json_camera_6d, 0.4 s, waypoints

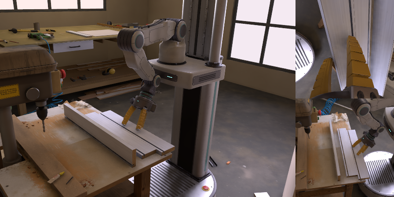R -66 137 1273, -36 92 -15, -51 -33 -80, 73. Camera 599, 3 -93 -36
{"arm": {"position": [-0.066, 0.137, 1.273], "rotation": [0.784, 0.211, -0.584, -0.507, -0.327, -0.798], "gripper": 0.073}}

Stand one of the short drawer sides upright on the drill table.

{"arm": {"position": [-0.073, 0.146, 1.271], "rotation": [0.781, 0.211, -0.588, -0.498, -0.357, -0.790], "gripper": 0.033}}
